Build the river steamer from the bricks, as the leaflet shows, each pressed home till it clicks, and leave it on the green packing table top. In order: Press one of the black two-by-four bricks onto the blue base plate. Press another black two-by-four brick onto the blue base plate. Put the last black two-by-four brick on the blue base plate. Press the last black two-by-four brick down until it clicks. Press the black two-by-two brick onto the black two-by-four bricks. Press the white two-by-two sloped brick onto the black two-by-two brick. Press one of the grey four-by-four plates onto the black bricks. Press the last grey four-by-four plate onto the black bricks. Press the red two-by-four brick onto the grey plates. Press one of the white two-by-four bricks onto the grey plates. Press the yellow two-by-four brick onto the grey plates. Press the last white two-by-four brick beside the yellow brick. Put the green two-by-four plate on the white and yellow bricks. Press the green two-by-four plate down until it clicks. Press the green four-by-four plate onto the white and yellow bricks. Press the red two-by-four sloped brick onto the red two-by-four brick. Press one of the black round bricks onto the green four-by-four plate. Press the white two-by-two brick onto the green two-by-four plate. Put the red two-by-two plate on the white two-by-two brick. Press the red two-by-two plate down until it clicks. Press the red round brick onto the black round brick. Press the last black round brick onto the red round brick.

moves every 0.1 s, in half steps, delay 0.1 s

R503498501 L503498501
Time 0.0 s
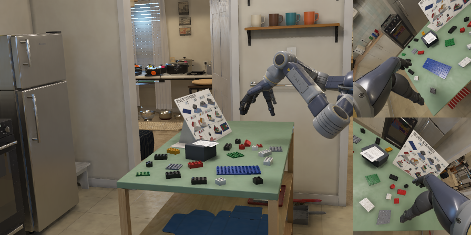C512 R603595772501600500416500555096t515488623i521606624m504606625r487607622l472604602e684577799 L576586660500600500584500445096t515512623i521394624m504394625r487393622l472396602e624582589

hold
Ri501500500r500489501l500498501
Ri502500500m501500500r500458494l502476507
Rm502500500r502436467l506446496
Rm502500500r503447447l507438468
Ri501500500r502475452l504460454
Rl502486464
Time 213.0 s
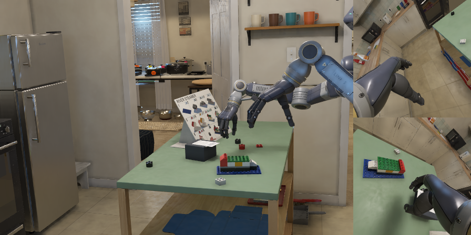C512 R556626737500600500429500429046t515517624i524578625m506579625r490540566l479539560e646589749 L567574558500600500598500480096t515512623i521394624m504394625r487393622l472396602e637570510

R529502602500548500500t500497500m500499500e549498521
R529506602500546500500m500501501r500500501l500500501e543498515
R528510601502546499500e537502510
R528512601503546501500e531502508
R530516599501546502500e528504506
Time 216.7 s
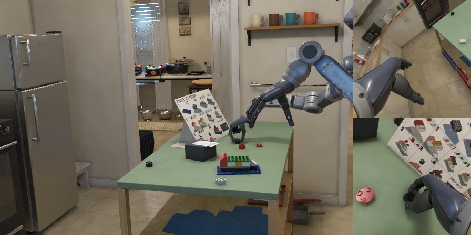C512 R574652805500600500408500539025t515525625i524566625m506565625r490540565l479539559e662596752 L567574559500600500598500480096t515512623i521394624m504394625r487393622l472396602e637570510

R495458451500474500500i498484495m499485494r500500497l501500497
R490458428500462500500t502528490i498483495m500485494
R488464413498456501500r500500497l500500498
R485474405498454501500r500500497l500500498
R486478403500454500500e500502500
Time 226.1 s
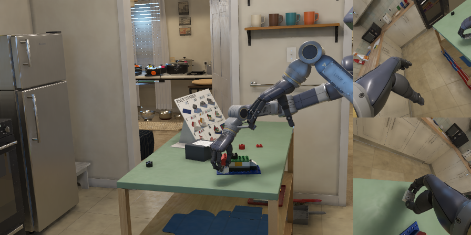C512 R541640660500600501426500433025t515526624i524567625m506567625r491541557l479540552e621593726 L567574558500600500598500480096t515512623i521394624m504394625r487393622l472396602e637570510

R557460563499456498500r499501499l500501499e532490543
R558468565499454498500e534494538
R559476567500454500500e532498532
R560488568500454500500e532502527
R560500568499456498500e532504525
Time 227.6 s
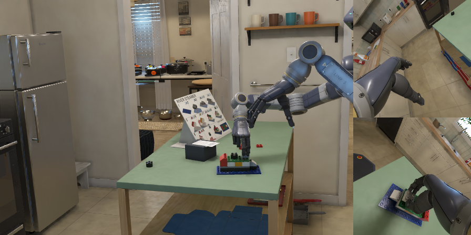C512 R567636691500600500491500400025t515526624i524567625m506567625r490542556l478541551e638595741 L567574558500600500598500480096t515512623i521394624m504394625r487393622l472396602e637570510

R501506502
R503504501
hold
hold
R503510501501502502500
R503518501
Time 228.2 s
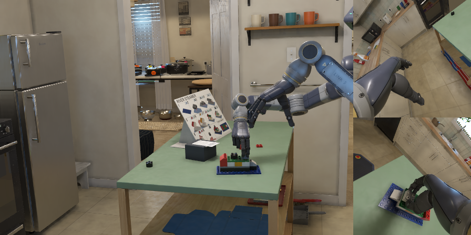C512 R567637691500600500490500400025t515526624i524567625m506567625r490542556l478541551e638596741 L567574558500600500598500480096t515512623i521394624m504394625r487393622l472396602e637570510

R501524502
R501526502
hold
hold
R501512502t503523493i498488497m500490497r500501500
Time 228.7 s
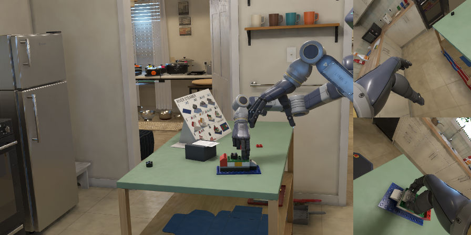C512 R567638691499600500489500401025t515526624i524566625m506567624r490542556l478541551e638597741 L567574558500600500598500480096t515512623i521394624m504394625r487393622l472396602e637570510

R501500502t501508498i499496499m500497499
R501500502t500499500i500501500m500501500r500499500
R503496501t500498500i500502500m500502500r500499500
R504478502t500497500i500503500m500503500e497484507
R504462502t500497500i500503500m500503500
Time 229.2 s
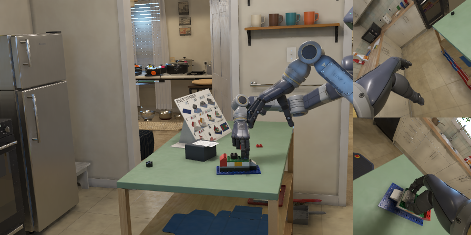C512 R567638691500600500489500401030t515524624i524568625m506569625r490542556l478541551e638596741 L567574558500600500598500480096t515512623i521394624m504394625r487393622l472396602e637570510

R503470501t500497500i500503500
Rr500498503l500499503
Ri500502500m500501500r500499506
R503500501r500499505l501498506
Rl500500502
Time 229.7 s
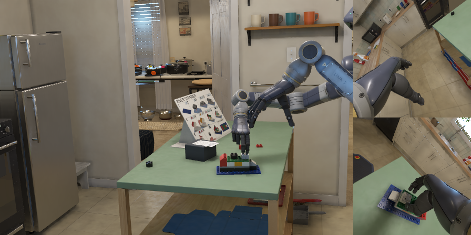C512 R567633691499600500489500401036t515521624i524572625m506572625r490540559l478541553e638593742 L567574558500600500598500480096t515512623i521394624m504394625r487393622l472396602e637570510

Rt500497501i499505501m500497498r500500502l500500501
Rt500487502i497516502m499484488r500500502
Rt500476501i494524501m499472468l500500501
Rt501473498i494525498m500476458r500500502l500500502
Rt501479497i494518496m501488464r500500502
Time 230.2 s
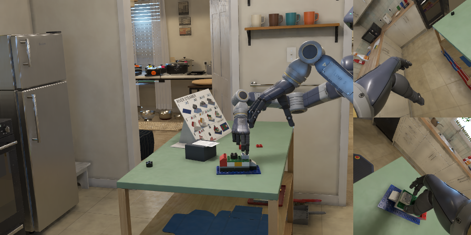C512 R567633691500600500489500401048t514509626i521587628m505556612r490540563l478540555e638593742 L567574558500600500598500480096t515512623i521394624m504394625r487393622l472396602e637570510

Rm501498480r500500502
Rt500495499l500500502
Rm500500497r500500501
Rl501500501
hold
Rl501499501
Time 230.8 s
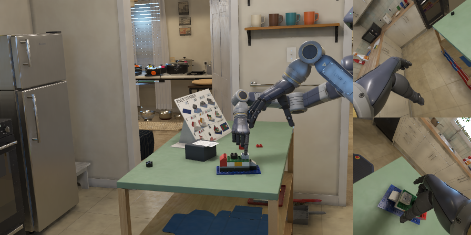C512 R567633691500600500489500401072t515488623i515605624m506544574r490540566l479539559e638593742 L567574558500600500598500480096t515512623i521394624m504394625r487393622l472396602e637570510

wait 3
R509494522499510498500t500506502i500487502
R519490549499522498500t500512501i500482497
R528490574499532498500i500484496e559504534
R535494589498540497500t500511499i500487486e572506535
R537498595498544497500t500508495i501488485e575510528
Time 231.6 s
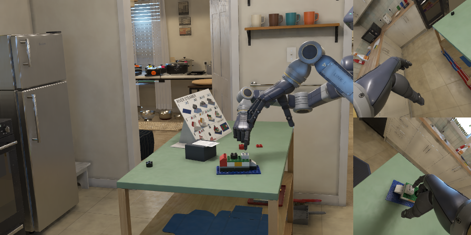C512 R571631704501600500470500405051t515499624i515587621m506544574r490540566l479539559e646594747 L567574558500600500598500480096t515512623i521394624m504394625r487393622l472396602e637570510

R536500593498544497500t500511489e575510521
R536504593500542496500t500512484i500497495e569508515
R534506595500542496500t501511486i500499499e566510510
R535508596498544497500t500505501i501496499m500500499r500500499e564508507
R537510595499544498500t500498502i500499500m501500500r500501500e560508502
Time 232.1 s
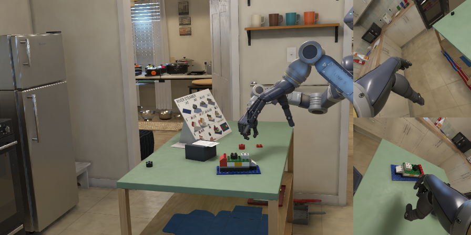C512 R581632730504600497433500425029t516516608i516576608m506544574r490540566l479539559e667597753 L567574558500600500598500480096t515512623i521394624m504394625r487393622l472396602e637570510

R536512593499542498500t499501499i500498500e556510498
R536514593497542499500t500508494i500495499m500500498r500501498l500500498e548508498
R536518593496542498500t500502495i500502500m499500500r500499500l500500501e544508495
R536520593496544498500t500498500i500501500r500499500l500500501e539508494
R535522592497544499500t500497499i499505501l500500501e533508493
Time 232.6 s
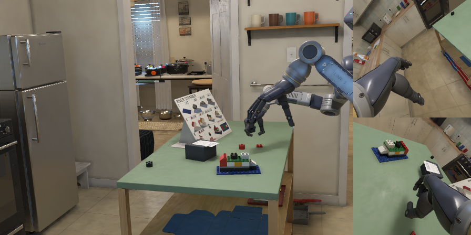C512 R590637756503600492409500459023t516520607i517573607m506544573r490540565l479539559e682600752 L567574559500600500598500480096t515512623i521394624m504394625r487393622l472396602e637570510

R535526592499542498500m500500501e528508492
R534536587499542498500e522510491
R533542581497542499500e517512489
R524540560498534501500e512514490
R516534540500524500500
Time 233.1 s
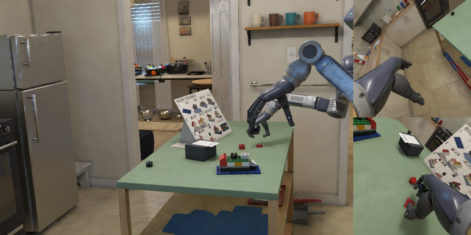C512 R599646780500599488400500499027t516517607i516576608m506544574r490540566l479539560e690603750 L567574559500600500598500480096t515512623i521394624m504394625r487393622l472396602e637570510

R508520516500512500500
hold
R502498499
hold
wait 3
R501496497
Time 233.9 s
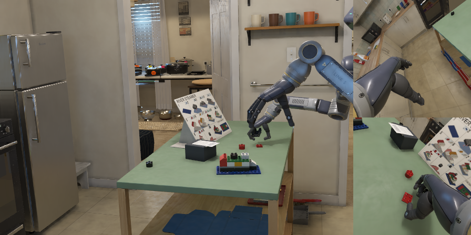C512 R600650784499599488400500507027t516517606i516576608m506544574r490540566l479539560e691605748 L567574559500600500598500480096t515512623i521394624m504394625r487393622l472396602e637570510

hold
hold
hold
R500524500
R500548500
R501546497
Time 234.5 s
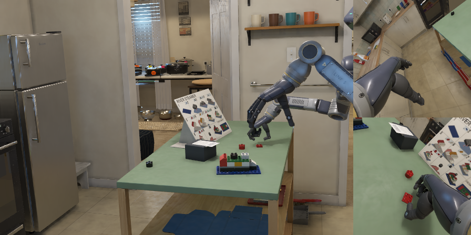C512 R600652784499599488400500507027t516517606i516576608m506544574r490540566l479539560e690605748 L567574559500600500598500480096t515512623i521394624m504394625r487393622l472396602e637570510

R502528499
R502512499
hold
Rt501504500i501496500
Rt501505500i501495500
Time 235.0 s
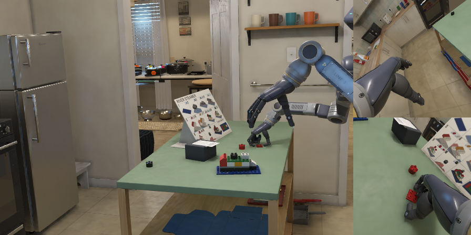C512 R600659784499599488400500507027t516518606i516576608m506544574r490540566l479539560e689608746 L567574559500600500598500480096t515512623i521394624m504394625r487393622l472396602e637570510

Ri501495500
Ri500495500
Rt500502500i500495500
Ri500495500
Rt500496500i501495500
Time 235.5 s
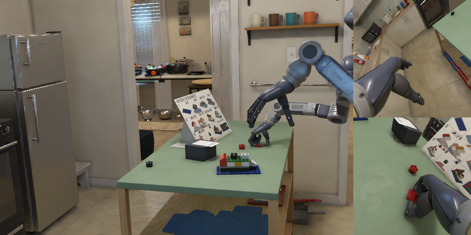C512 R600659784499599488400500507019t517523606i517569608m506544574r490540566l479539560e689608746 L567574559500600500598500480096t515512623i521394624m504394625r487393622l472396602e637570510

Rt500498500i500499500
Rt500503500i500498499m500500499
R503500501t500508499i500495498m500500497r500500498l501500497
Rt500510498i501493497r500500497
Rm500500497
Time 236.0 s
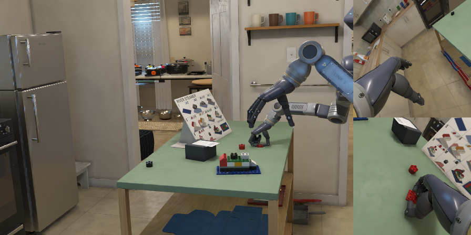C512 R600659784499599488400500507016t517523606i517566608m506544573r490540565l479539559e689608746 L567574559500600500598500480096t515512623i521394624m504394625r487393622l472396602e637570510

Rt501508498i502491497m500500497r500500497l501500497
Rm500500497r500500497
Rm500500497
R499500498i501491496m501500497r500500497l500500498
R501488497
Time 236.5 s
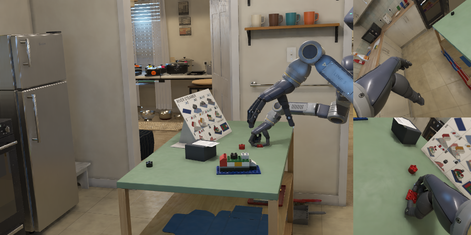C512 R600659784499599488400500507015t517524607i518566608m506544568r490539561l479539555e689608746 L567574559500600500598500480096t515512623i521394624m504394625r487393622l472396602e637570510

R500472496500498500500m500500497r500501497l500500498
R493452474500482500500e500478514
R482440445500466500500t499508496m500500497l500501498e491472520
R473444425500458500500e482478516
R469454411500454500500m500501498r499501499e473484513
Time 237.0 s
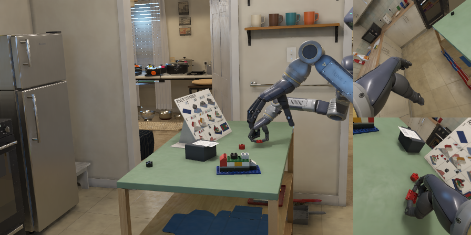C512 R598649778501599488400500493015t518524607i517566608m506544564r491540557l479540552e689604749 L567574559500600500598500480096t515512623i521394624m504394625r487393622l472396602e637570510

R466462405500454500500e467486511
R465470404500454500500r499502499l500501500e460490509
R466476401498454501500e453490508
R466480401498454501500
R467482400500454500500
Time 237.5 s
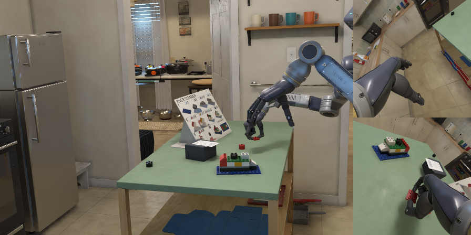C512 R588640752506599490413500451016t517525607i517567608m506545563r490542556l478541551e680601752 L567574559500600500598500480096t515512623i521394624m504394625r487393622l472396602e637570510

R467484400500454500500
R465488399500454500500e427486497
R465490399498454501500e422482493
R466492401497454499500e418484486
R467492400500454500500e412484478
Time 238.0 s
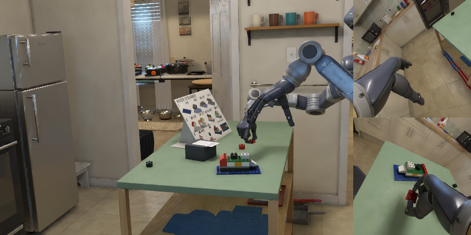C512 R578636724510599493443500418016t517525607i517567608m506545563r490542556l478541551e661598751 L567574559500600500598500480096t515512623i521394624m504394625r487393622l472396602e637570510

R466494398500454500500e411484469
R466496401498456501500e410486460
R469498411498460501500e418484457
R477498427500466500500
R488504458501480502500
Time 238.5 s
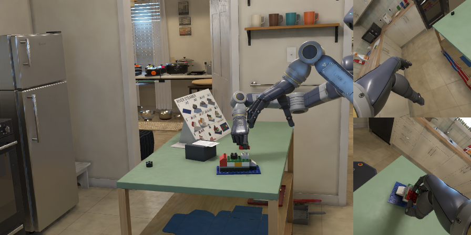C512 R569635696512599498483500401016t517525607i517567608m506545563r490542556l478541551e637593742 L567574558500600500598500480096t515512623i521394624m504394625r487393622l472396602e637570510

R497510488
R504508502
hold
hold
hold
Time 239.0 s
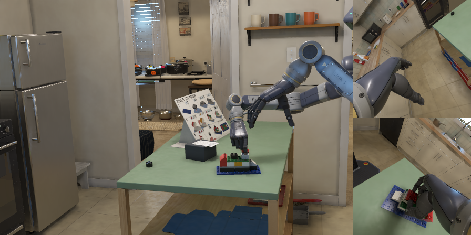C512 R567636691512599499492500400016t517525607i517567608m506545563r490542556l478541551e633593738 L567574558500600500598500480096t515512623i521394624m504394625r487393622l472396602e637570510

R499504498498500494500
R497510499499500487500
R499510498
R502506499
R503504501500500500500
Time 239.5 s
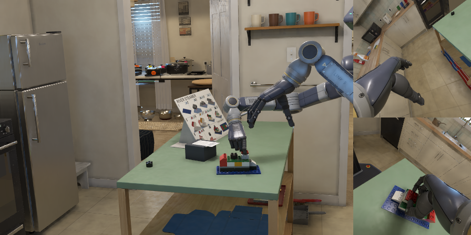C512 R566638691518598499492500400016t517525607i517567608m506545563r490542556l478541551e630592736 L567574558500600500598500480096t515512623i521394624m504394625r487393622l472396602e637570510

hold
hold
hold
R504498502497500499500
R505496504496500500500
R504498502
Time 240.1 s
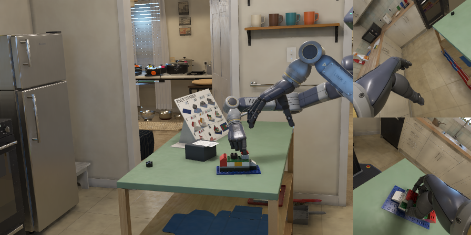C512 R567638691518598498492499400016t517525607i517567608m506545563r490542556l478541551e630593736 L567574558500600500598500480096t515512623i521394624m504394625r487393622l472396602e637570510

R503502501
hold
hold
R503500501
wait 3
Rt500504498i501495498
Rt501500500i500499500
Rt500498500i500501500
Rt500497500i500503500
Rt499495501i500504500
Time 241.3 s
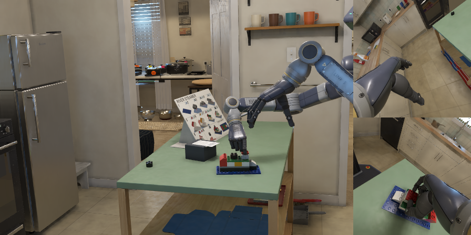C512 R567638691518598497492498400016t517524607i517567608m506545563r490542556l478541551e631593736 L567574558500600500598500480096t515512623i521394624m504394625r487393622l472396602e637570510

Rt499496500i499504500
Rt499499500i499504500m500499504r500499502l500499502
Rm500499506r500498506l500499503
Rt500501499i500501499
Rm500500506l501499505
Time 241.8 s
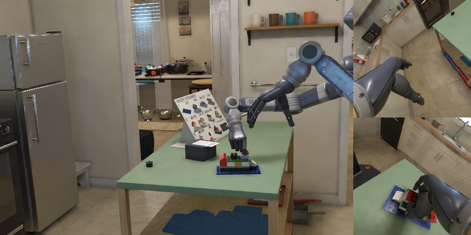C512 R567639691518598497492498400023t516520607i516573608m506544566r490541558l478540553e631593736 L567574558500600500598500480096t515512623i521394624m504394625r487393622l472396602e637570510

R503490501t500501499i500499499m500500506r500500502
R503476501i500499500r500500502l501499504
R501476487502500511500m500500503r500500502
R499492461505500530500r500500502l500500502e524510516
R501504457506500532500r500500502
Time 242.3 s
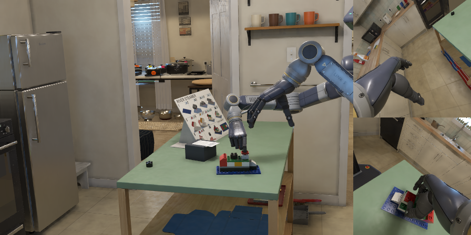C512 R567635690515599497492499400021t516521606i517572608m506543574r490540564l479539558e631593737 L567574558500600500598500480096t515512623i521394624m504394625r487393622l472396602e637570510

R503506479504500517500
R502512496
R501518502
R501520502
R503524501t500499502
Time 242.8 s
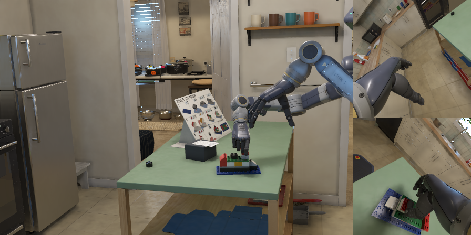C512 R566637684500600500492500400020t517522605i517572608m506543574r490540566l478539560e635596739 L567574558500600500598500480096t515512623i521394624m504394625r487393622l472396602e637570510

R503526501
hold
Rt500497503
hold
R503524498t499496504
